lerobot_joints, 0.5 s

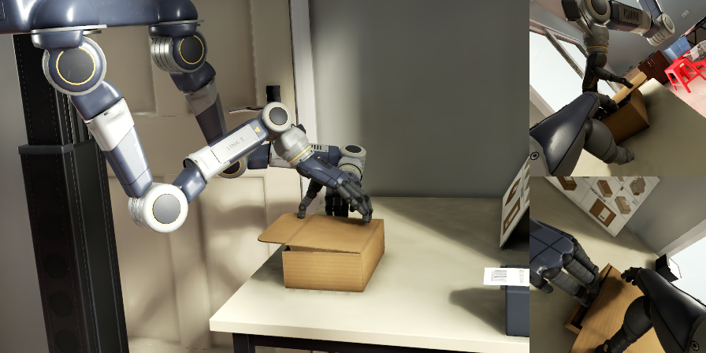R joints -38 27 -14 84 -21 -85 47, 453 99 90, 0 0 -100, 100 4 0, 96, tips 17 -24 116, 21 117 117, 4 118 119, -12 118 115, -28 115 94. L joints 58 28 -49 60 95 -97 -103, 433 187 54, 8 -62 -78, -7 78 -62, 76, tips 15 -3 125, 21 -94 125, 4 -94 125, -12 -90 121, -27 -91 108. Torso joints 589. Base. Camera 817 -1288 498, -34 92 -21, 94 33 -7
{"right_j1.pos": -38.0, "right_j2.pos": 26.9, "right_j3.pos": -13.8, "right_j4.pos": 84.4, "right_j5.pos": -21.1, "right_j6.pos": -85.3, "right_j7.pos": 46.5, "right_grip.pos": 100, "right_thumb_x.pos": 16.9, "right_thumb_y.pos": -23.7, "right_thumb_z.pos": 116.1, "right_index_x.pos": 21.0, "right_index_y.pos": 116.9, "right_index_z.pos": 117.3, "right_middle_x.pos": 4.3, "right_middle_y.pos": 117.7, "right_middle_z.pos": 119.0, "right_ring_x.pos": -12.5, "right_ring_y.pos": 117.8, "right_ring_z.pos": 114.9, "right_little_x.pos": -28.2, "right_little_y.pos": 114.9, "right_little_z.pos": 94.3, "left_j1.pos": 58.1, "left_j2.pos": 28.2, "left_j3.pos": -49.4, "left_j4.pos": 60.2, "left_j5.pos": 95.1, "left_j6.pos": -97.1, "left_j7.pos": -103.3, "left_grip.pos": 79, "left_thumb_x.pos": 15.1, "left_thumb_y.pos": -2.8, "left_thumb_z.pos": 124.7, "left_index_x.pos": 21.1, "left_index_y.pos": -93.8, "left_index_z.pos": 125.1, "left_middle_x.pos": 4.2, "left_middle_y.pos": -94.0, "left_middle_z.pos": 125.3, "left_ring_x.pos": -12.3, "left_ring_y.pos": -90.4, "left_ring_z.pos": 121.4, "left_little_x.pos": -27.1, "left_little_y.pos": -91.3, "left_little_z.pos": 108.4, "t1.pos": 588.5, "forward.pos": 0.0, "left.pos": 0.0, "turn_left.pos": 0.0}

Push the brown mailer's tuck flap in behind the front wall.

{"right_j1.pos": -41.1, "right_j2.pos": 14.8, "right_j3.pos": -19.9, "right_j4.pos": 88.4, "right_j5.pos": -40.3, "right_j6.pos": -74.5, "right_j7.pos": 60.6, "right_grip.pos": 100, "right_thumb_x.pos": 17.5, "right_thumb_y.pos": -23.4, "right_thumb_z.pos": 117.1, "right_index_x.pos": 20.9, "right_index_y.pos": 116.4, "right_index_z.pos": 117.7, "right_middle_x.pos": 4.3, "right_middle_y.pos": 116.9, "right_middle_z.pos": 118.6, "right_ring_x.pos": -12.5, "right_ring_y.pos": 117.6, "right_ring_z.pos": 115.0, "right_little_x.pos": -28.1, "right_little_y.pos": 115.4, "right_little_z.pos": 93.9, "left_j1.pos": 57.7, "left_j2.pos": 28.1, "left_j3.pos": -50.3, "left_j4.pos": 59.8, "left_j5.pos": 92.2, "left_j6.pos": -95.5, "left_j7.pos": -103.0, "left_grip.pos": 62, "left_thumb_x.pos": 15.2, "left_thumb_y.pos": -2.9, "left_thumb_z.pos": 124.7, "left_index_x.pos": 20.9, "left_index_y.pos": -68.1, "left_index_z.pos": 124.0, "left_middle_x.pos": 4.2, "left_middle_y.pos": -71.2, "left_middle_z.pos": 123.4, "left_ring_x.pos": -12.3, "left_ring_y.pos": -90.8, "left_ring_z.pos": 121.5, "left_little_x.pos": -27.7, "left_little_y.pos": -92.5, "left_little_z.pos": 108.5, "t1.pos": 587.1, "forward.pos": 0.1, "left.pos": 0.0, "turn_left.pos": 0.0}
